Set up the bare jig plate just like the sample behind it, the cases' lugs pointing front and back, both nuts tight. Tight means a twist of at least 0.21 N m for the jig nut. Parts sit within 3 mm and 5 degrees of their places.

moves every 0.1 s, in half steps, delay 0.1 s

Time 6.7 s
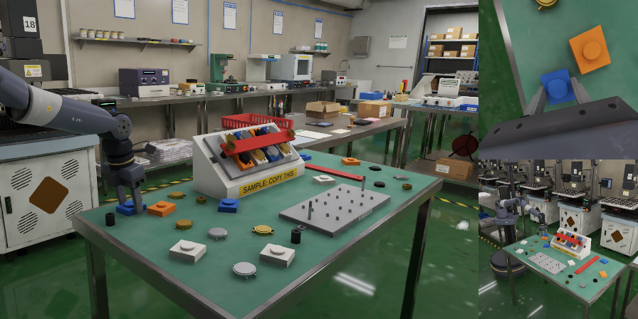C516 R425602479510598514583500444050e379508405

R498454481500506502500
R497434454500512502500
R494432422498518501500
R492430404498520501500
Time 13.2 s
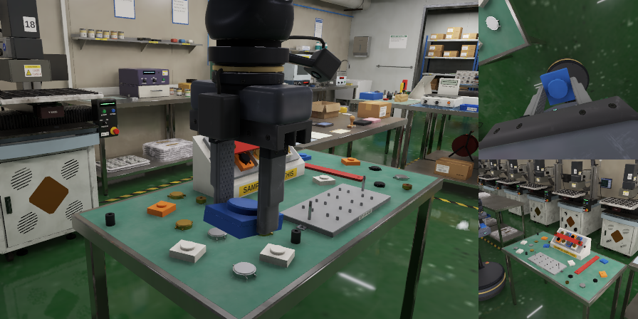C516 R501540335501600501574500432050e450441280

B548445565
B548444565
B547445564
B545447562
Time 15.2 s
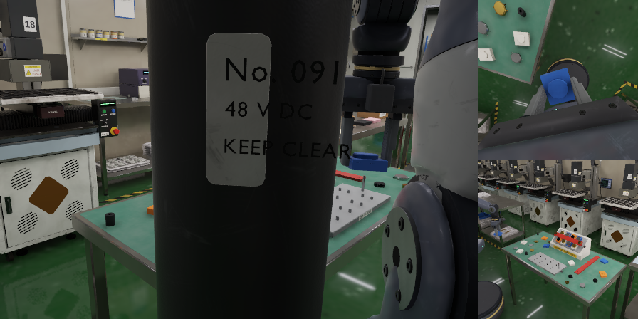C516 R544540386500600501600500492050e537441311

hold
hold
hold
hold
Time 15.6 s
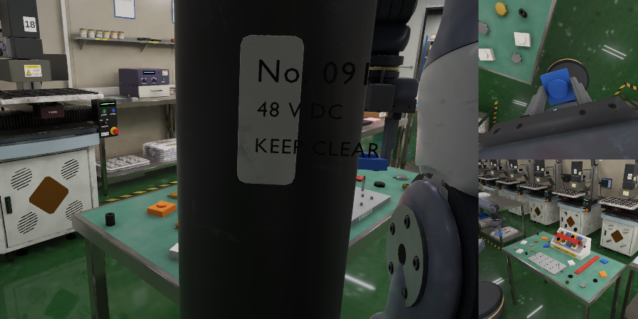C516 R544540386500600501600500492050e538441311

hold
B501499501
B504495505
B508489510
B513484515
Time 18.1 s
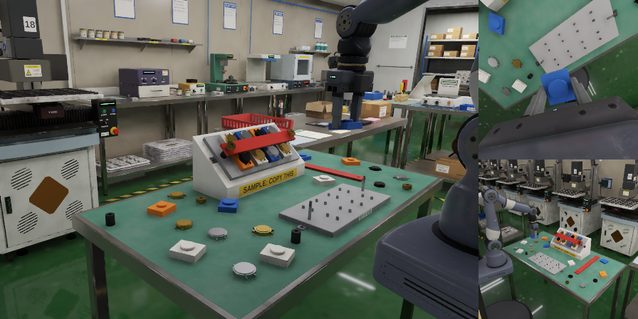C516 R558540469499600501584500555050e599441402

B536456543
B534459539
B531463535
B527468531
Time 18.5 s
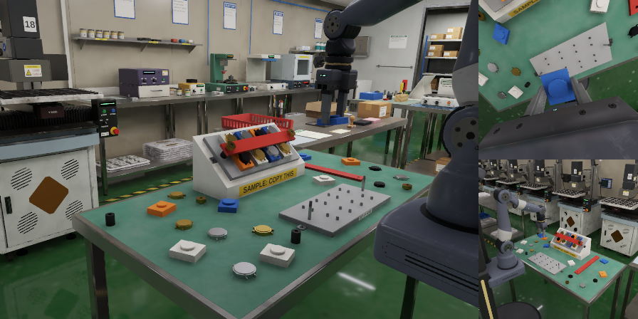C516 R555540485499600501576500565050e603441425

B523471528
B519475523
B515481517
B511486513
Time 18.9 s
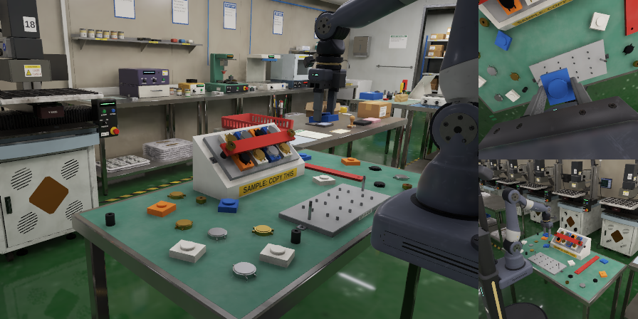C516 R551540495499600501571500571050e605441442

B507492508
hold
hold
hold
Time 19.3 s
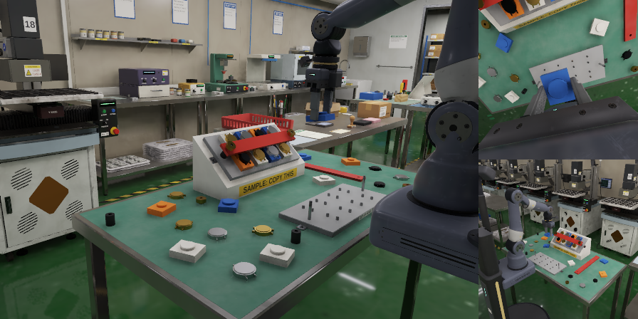C516 R551540497499600501570500572050e605441444

hold
hold
R503520497501500502500
R506544493503500503500
R511572488505500505500
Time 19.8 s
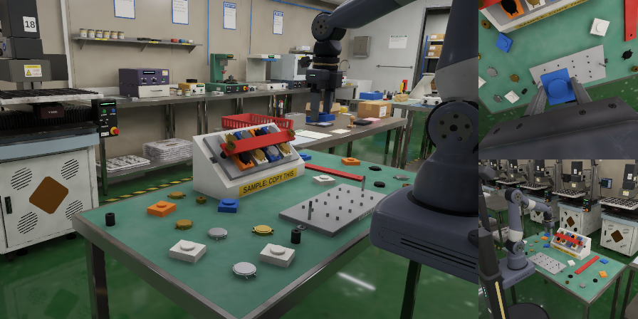C516 R551542496499600501570500572050e605441444

R511594486506498508500
R512604484508498508500
R512608484508500508500
R511612486508500508500
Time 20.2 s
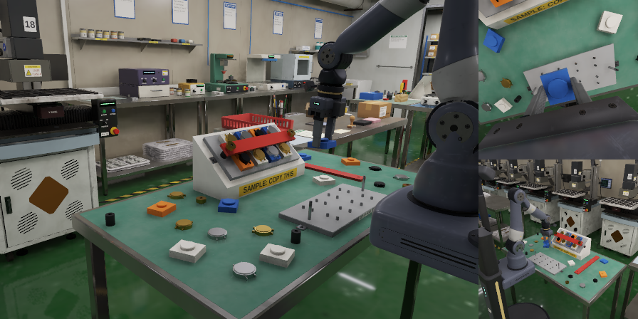C516 R553564493493600506569500572050e597443451

R509608490506498508500
R506594493506498508500
R505574497505500505500
R502550499503500503500
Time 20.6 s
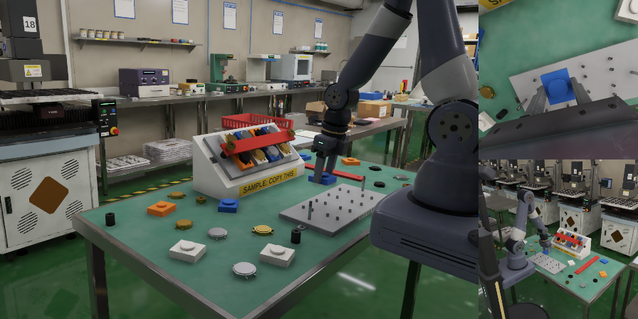C516 R555584491489599511569500573050e586448462

R502532500
R500514500
R500506500
hold
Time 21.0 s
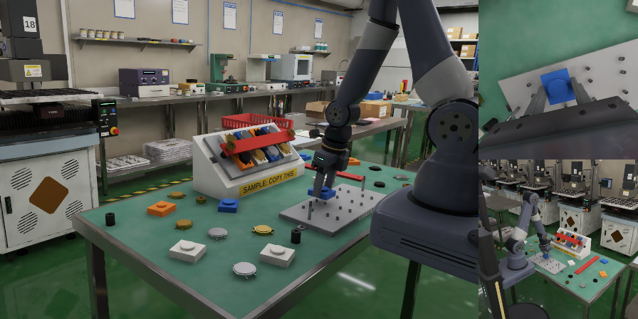C516 R555592491487598512569500573050e579453469

R502500500
hold
hold
hold
R502508499
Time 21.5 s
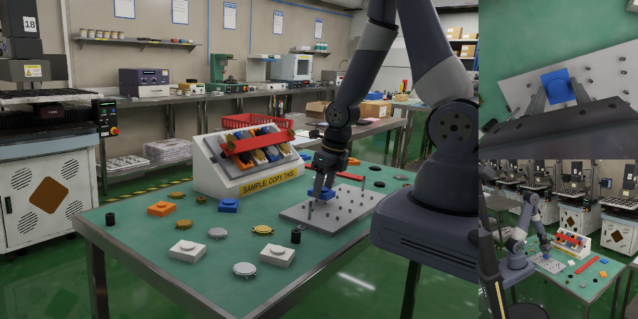C516 R555593491487598512569500573050e579453469

R502516499
R502518499
R502516500
R502514500
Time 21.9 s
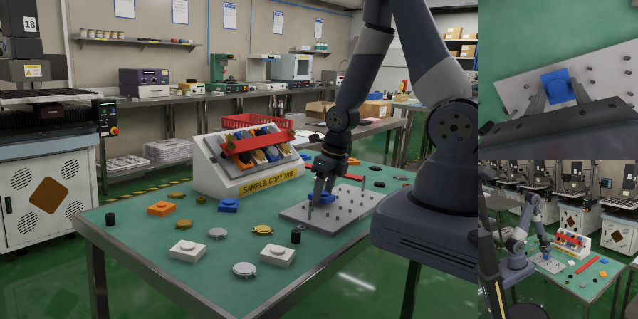C516 R555596491487598512569500573050e576455472

R500512500
hold
hold
R502500500500500500510
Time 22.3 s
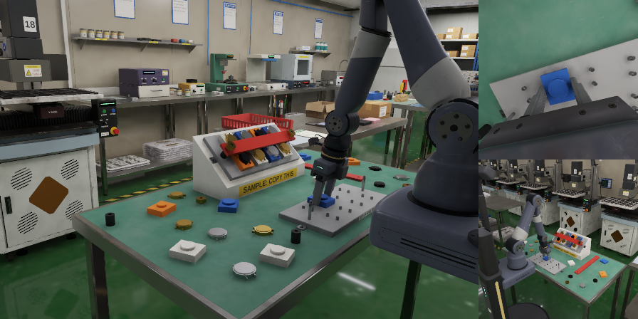C516 R555598491487598512569500573050e574457473

R502500500500500500508
hold
hold
R500496498
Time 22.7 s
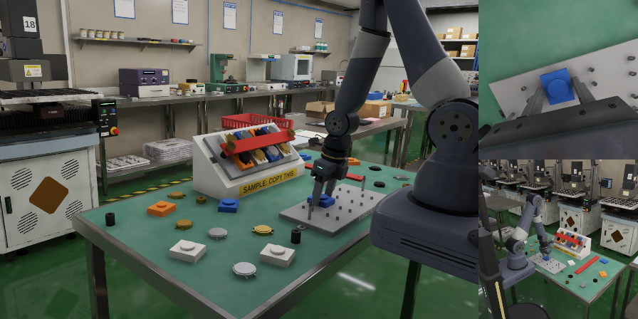C516 R555598491488598512569500573058e574457473

R500478498
R500458498
R495434495498496500500
R485420486499494498509
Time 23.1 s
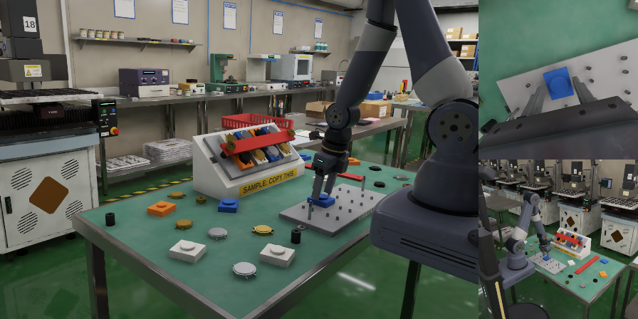C516 R555592491488599512568500573058e578453469

R459420466497492497500
R434434447497490497500
R413460434497490495500
R403482425495490495500
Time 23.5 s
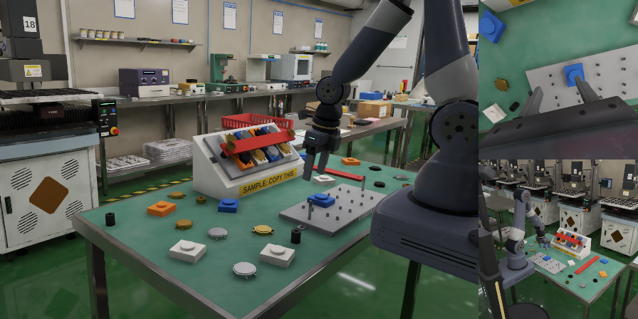C516 R542576480490599509563499578067e587445452

R398496420495490497500
R396500420495488497500
R397502422495488497500
R398502420497490497500
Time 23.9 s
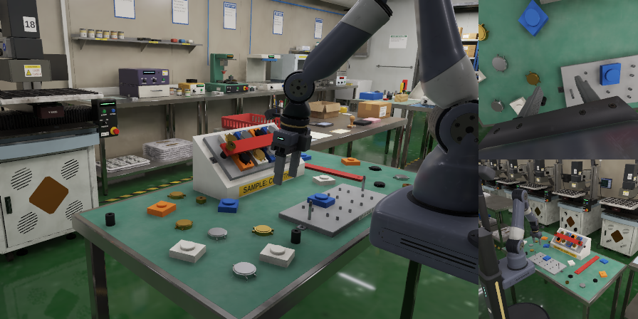C516 R520575463493600506556499583067e575449447

R398502420497490497500
R398502420495490497500
R399502422495490497500
R401502423497488497500
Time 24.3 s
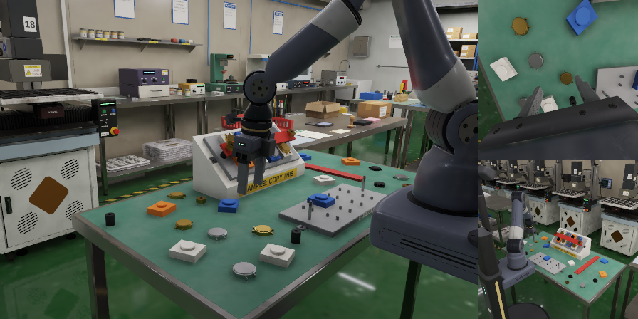C516 R500575448495600504551499586067e564454442

R399502422497488497500
R399506422497490497500
R410524429497490497500
R424544441497490497500
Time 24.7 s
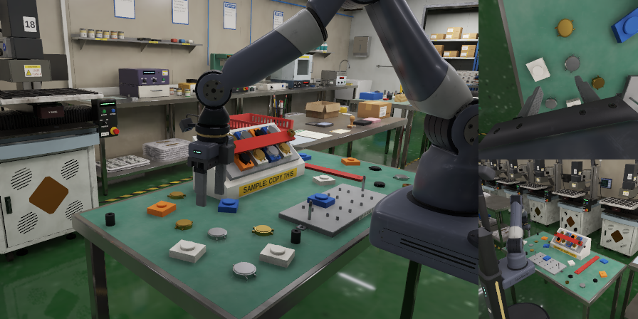C516 R479576431498600502544499590067e550464435

R451558464497492497500
R476564482498494500500
R493552494
R500536498
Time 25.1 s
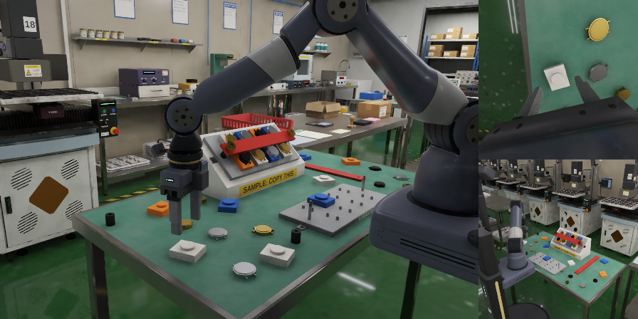C516 R469590423500600500539500592067e537480430

R502518500
hold
R502500500
hold
hold
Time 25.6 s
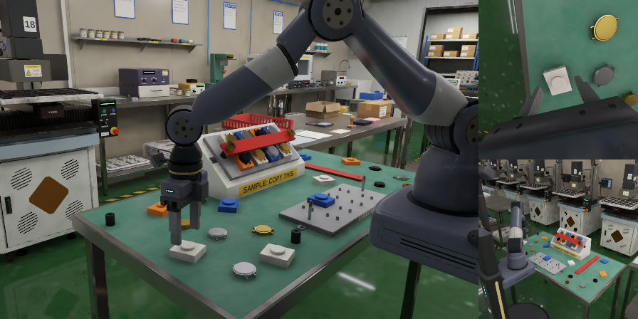C516 R470593423500600500539500592067e536481430

hold
hold
hold
R504498501
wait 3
R505516497
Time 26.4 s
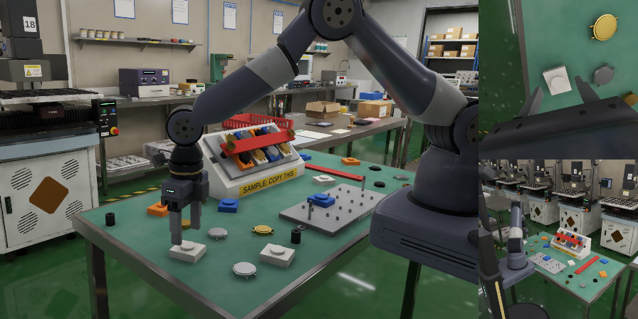C516 R470593423500600500539500592067e536481430

R507534496500498500500
R507542498
R504540499
R502524500
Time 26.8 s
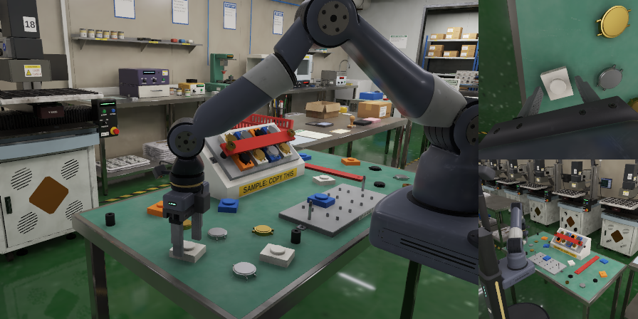C516 R471601422500600500538500593067e534485430

hold
hold
R502498500500500500472
hold
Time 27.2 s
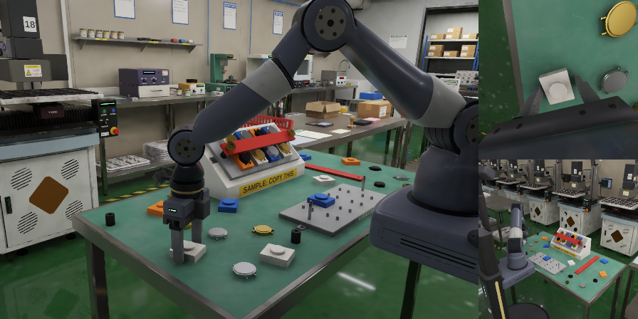C516 R471602422500600500538500593067e533486430

hold
hold
hold
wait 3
R504476501500502500500
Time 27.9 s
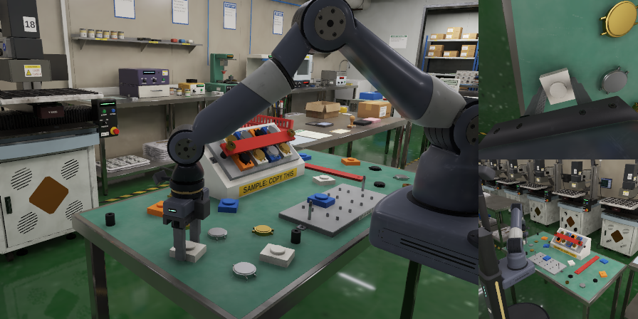C516 R471602422500600500538500593050e533486430

R505452505500504500500
R512434526500506500500
R523434549500508500500
R533446576498510500500
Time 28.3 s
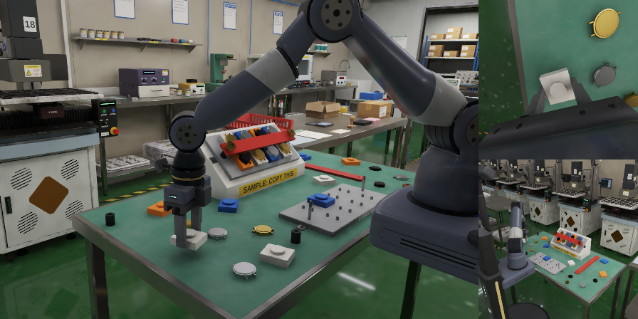C516 R472594425500600500540500592050e537480431

R543462597500510500500
R549480606500510500500
R552492603500512500500
R561498599500512498500
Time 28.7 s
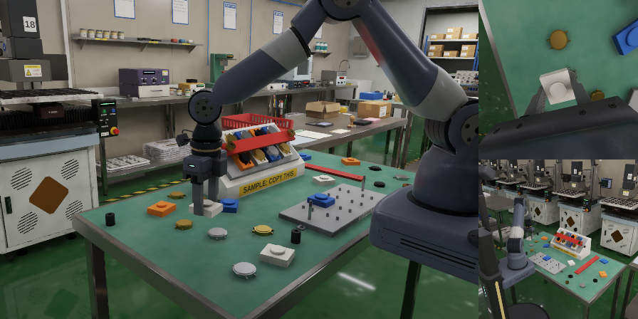C516 R479585444500600499547501588050e544470441

R573498591502512499500
R586498580502510500500
R599498567500510500500
R605498550500512500500
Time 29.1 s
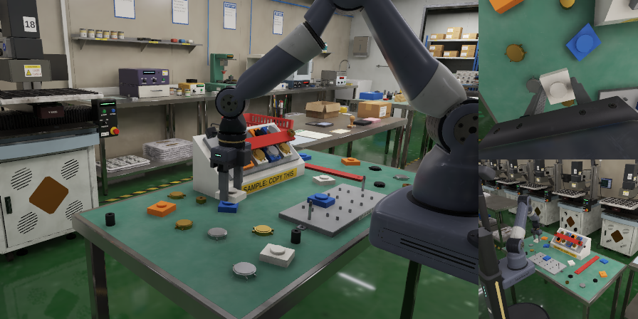C516 R497585466500600500555501583050e555462453

R611498537500512500500
R615498527500510498500
R616498522502510499500
R617502518502512500500
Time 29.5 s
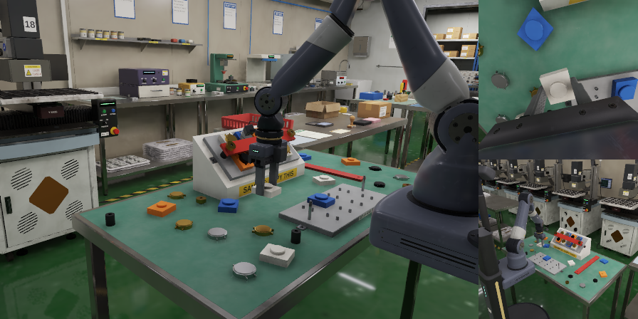C516 R518585473500600499561501579050e564457456

R611508516500512500500
R587518515500508498500
R559526510500506498500
R530528505
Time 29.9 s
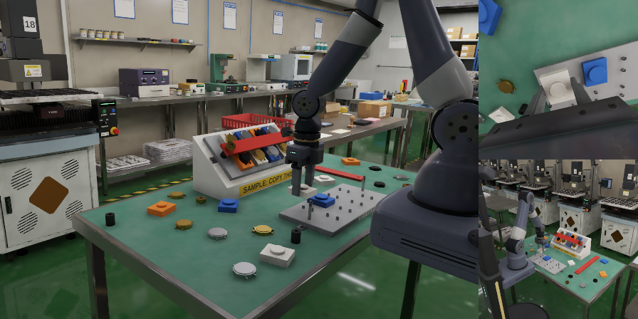C516 R540587477500600500567500574050e573452459

R510526502500502500500
R502518500
hold
R500500500
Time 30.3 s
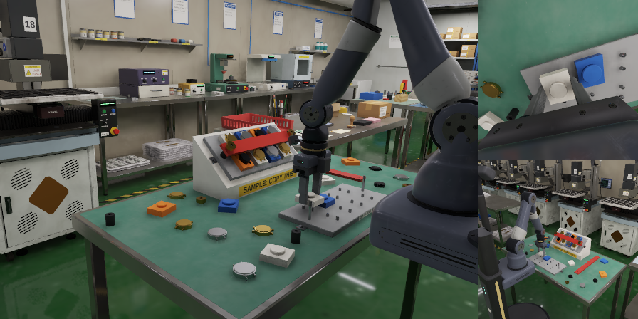C516 R544593478500600500569500573050e570454463

R500500500
hold
hold
hold
R500508500
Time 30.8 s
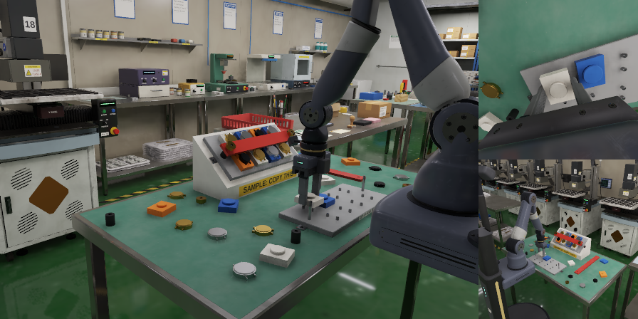C516 R544593478500600500569500573050e570455463

R500516500
R500518502
R500518500
R500516500
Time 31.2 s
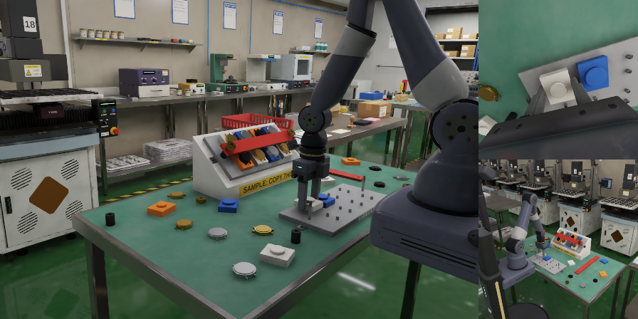C516 R543597478500600500569500573050e567457465

R502510500
R502506500
hold
hold
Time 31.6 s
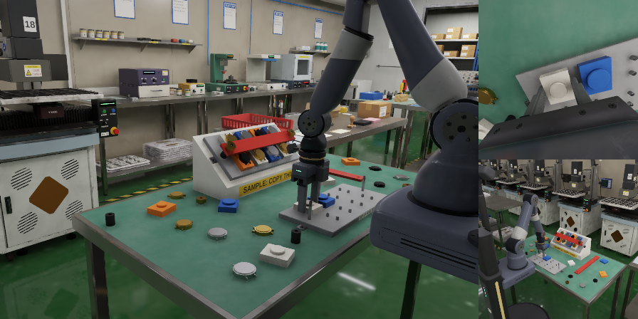C516 R543598478500600500569500573050e565458466

R502498500
hold
hold
hold
R500500500500500500510
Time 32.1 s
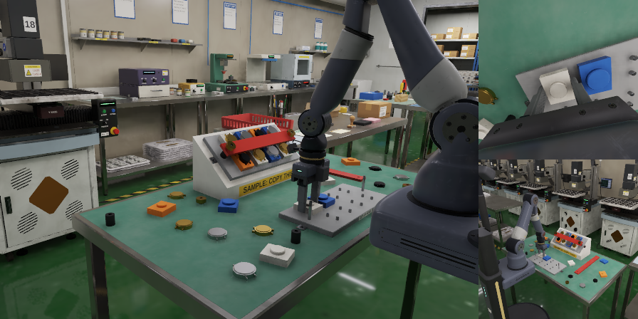C516 R544598478500600500569500573050e566458466

R500500500500500500508
hold
hold
R502492500
R502474500
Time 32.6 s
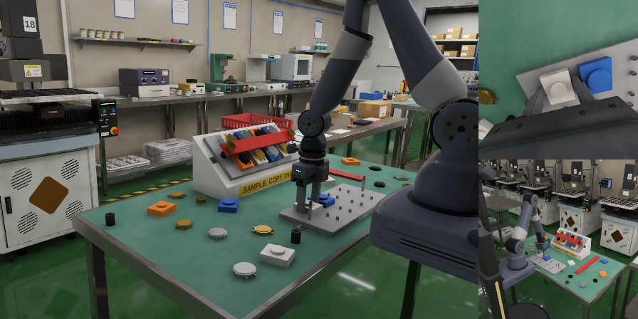C516 R543598478500600500569500573058e565458466

R503452503500498500500
R506428510500492500500
R512420528500488500509
R520422556500484500500
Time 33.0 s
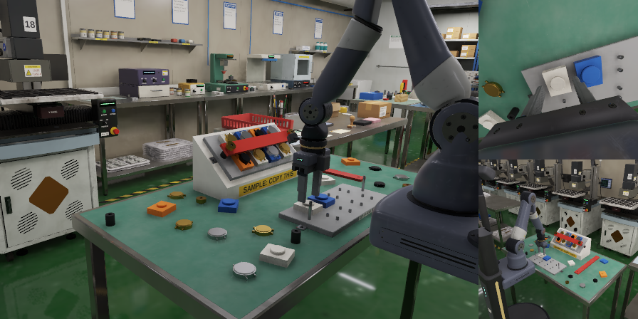C516 R544586480500600500566500575058e578450460

R527440585500482500500
R532464606500482500500
R537484620500482498500
R539496622500482498500
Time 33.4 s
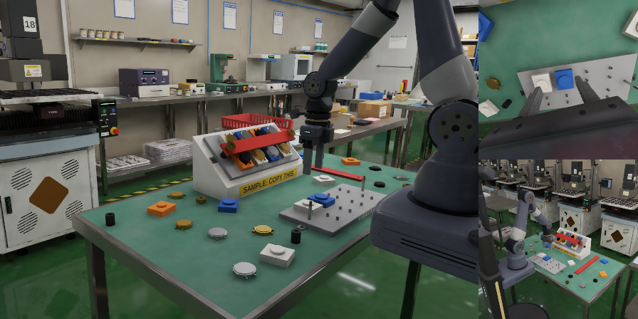C516 R549575499499600500556501583067e586449465

R539500622500480498500
R543502621500480500500
R547502620502482500500
R552500617502482499500
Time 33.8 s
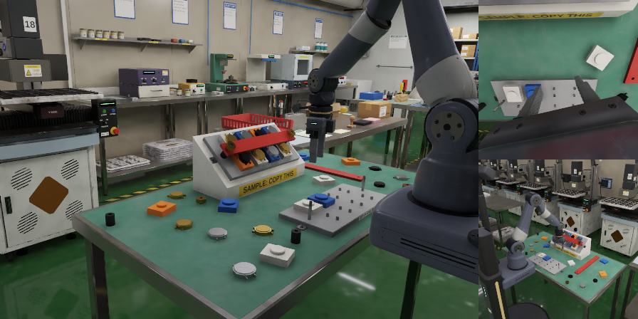C516 R557575522500600499544501590067e588452476

R557500616502480499500
R559502613502480500500
R566502610500482500500
R571502607500482498500
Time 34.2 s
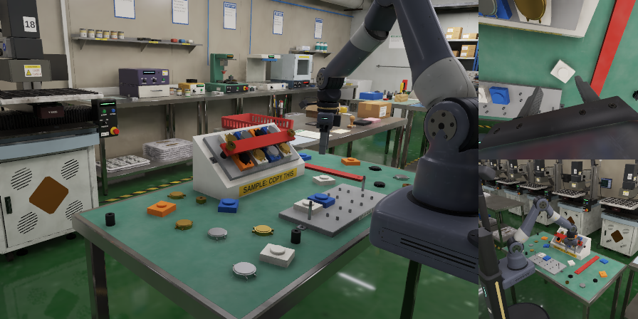C516 R568575547499600500531501595067e592459489

R573500606502480499500
R574500602502480500500
R576500603502482500500
R575500600502482499500
